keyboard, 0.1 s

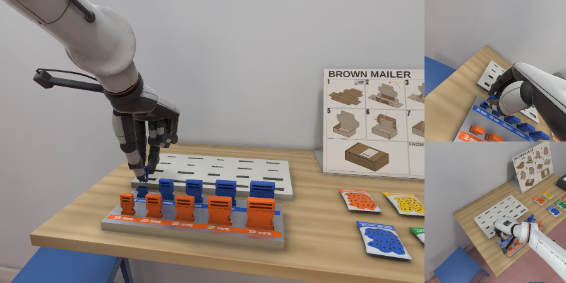R -149 235 580, 2 100 7, 19 -7 98, 6, tips 22 51 176, 34 79 178, 9 78 178, -15 61 79, -31 60 72. Base. Camera 318, 0 30 96, 100 1 0

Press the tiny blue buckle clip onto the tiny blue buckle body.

> f1 s1 x6
